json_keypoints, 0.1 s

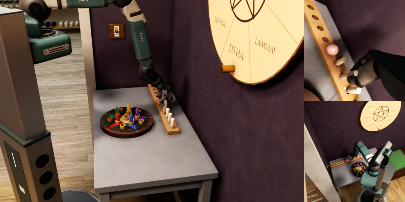R 545 -275 78, -8 -14 -99, 95 -31 -4, 4, tips 15 32 124, 17 59 125, 7 44 69. Base. Camera -519 -1061 782, 68 57 -46, 64 -77 1
{"arm": {"points": [555.0, -258.1, 196.2, 533.8, -270.9, 78.1, 556.7, -278.3, 77.3], "thumb": [15.2, 32.3, 124.0], "index": [16.7, 59.3, 125.1], "middle": [6.8, 43.6, 69.4]}, "base": [0.0, 0.0, 0.000]}

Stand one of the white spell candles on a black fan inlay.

{"arm": {"points": [542.5, -245.6, 225.3, 523.5, -259.3, 107.2, 542.7, -265.2, 106.5], "thumb": [16.5, 50.2, 118.0], "index": [18.8, 42.6, 118.4], "middle": [6.8, 43.6, 67.4]}, "base": [-0.3, 0.0, 0.000]}
